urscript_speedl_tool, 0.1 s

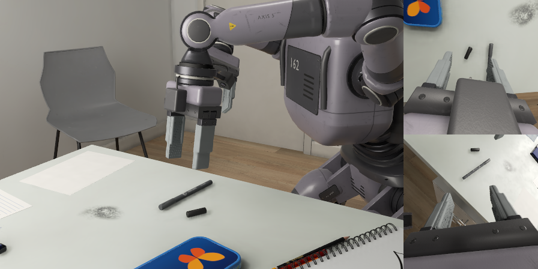R 17 248 995, -13 67 -73, -87 -44 -25, 65. L -31 284 749, -12 98 -14, -63 3 78, 65. Camera 399, -1 31 95, 100 2 0

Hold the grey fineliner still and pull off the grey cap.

speedl(in_tool([0.020, 0.006, 0.070, -0.18, 0.35, 0.46]), a=5) # right
rq_move(119) # right
speedl(in_tool([0.028, 0.043, 0.043, 0.04, 0.09, -0.18]), a=5) # left
rq_move(119) # left
